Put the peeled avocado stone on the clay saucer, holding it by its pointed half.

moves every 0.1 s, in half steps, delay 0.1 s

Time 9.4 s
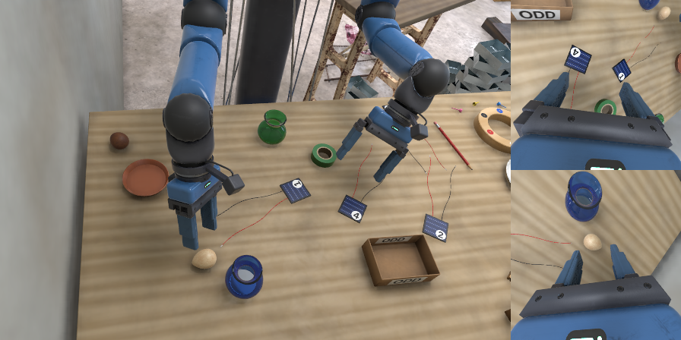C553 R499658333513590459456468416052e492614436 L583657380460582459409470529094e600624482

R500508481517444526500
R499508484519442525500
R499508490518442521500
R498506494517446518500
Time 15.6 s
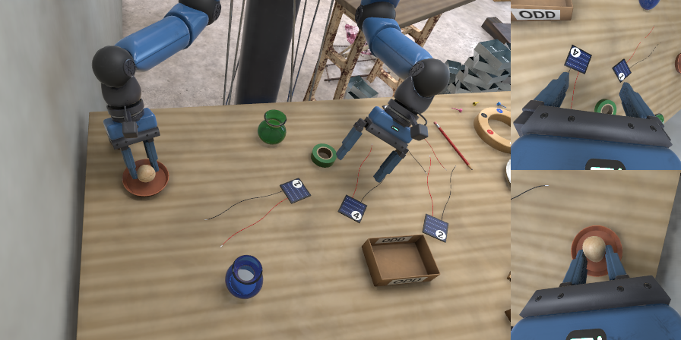C553 R466671376521591464413500451036e487624469 L583657380460582459409469529094e600624482

R501512502
R501508502
hold
hold
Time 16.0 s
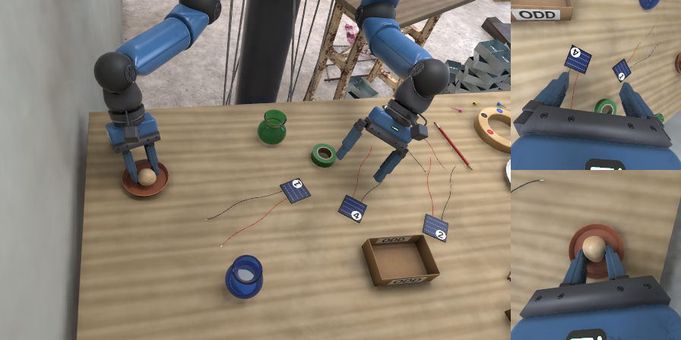C553 R466674376521591463413500451036e487624470 L583657380460582459409469529094e600624482

R500502500500500500500
hold
R500502500500500500514
hold
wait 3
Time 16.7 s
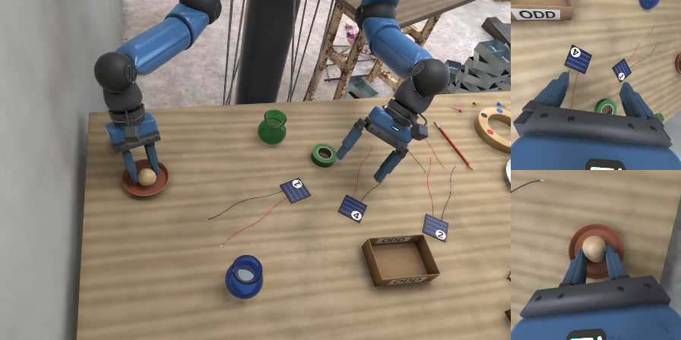C553 R466674376521591463413500451044e487624470 L583657380460582459409469529094e600624482

hold
R500494500
R499466504
R501436508
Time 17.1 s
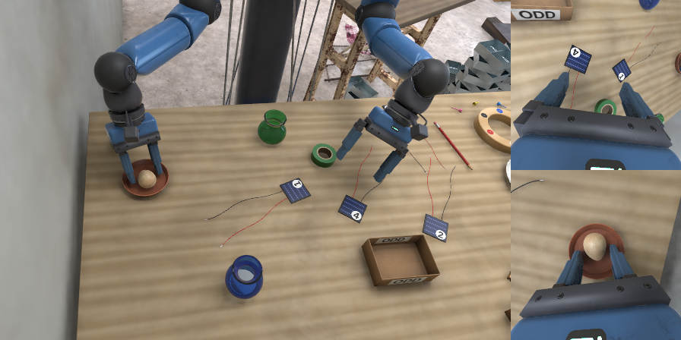C553 R466673376521591463413500451050e487624470 L583657380460582459409469529094e600624482

R503416520
R505406534
R506410551
R508426556
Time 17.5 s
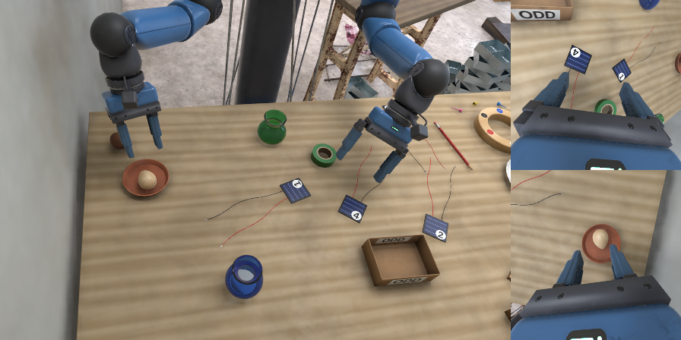C553 R466654381520591463413500451050e488625471 L583657380460582459409469529094e600624482

R506458538
R503488514
hold
hold
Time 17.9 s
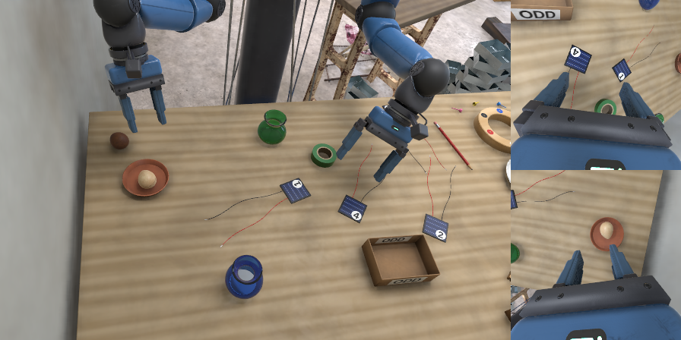C553 R468647388521591463413500451050e489625475 L583657380460582459409469529094e600624482

hold
hold
hold
hold
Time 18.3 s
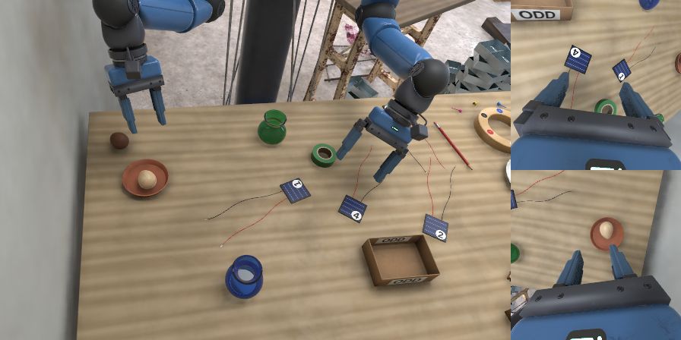C553 R467647388521591463413500451050e489625475 L583657380460582459409469529094e600624482

hold
hold
hold
hold
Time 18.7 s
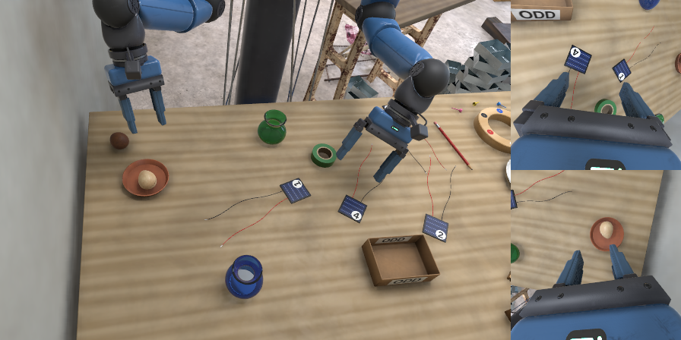C553 R467647388521591463413500451050e489625475 L583657380460582459409469529094e600624482

hold
hold
hold
hold
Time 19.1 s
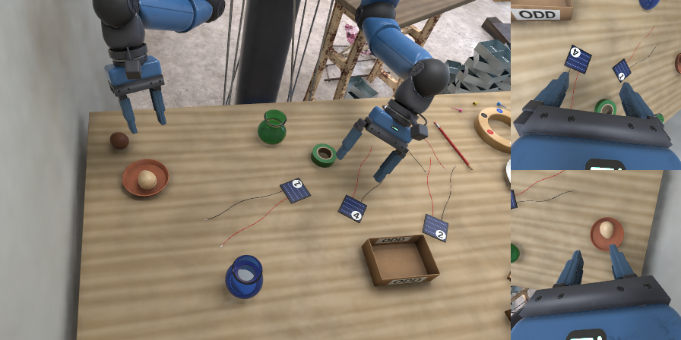C553 R467647388521591463413500451050e489625475 L583657380460582459409469529094e600624482

done
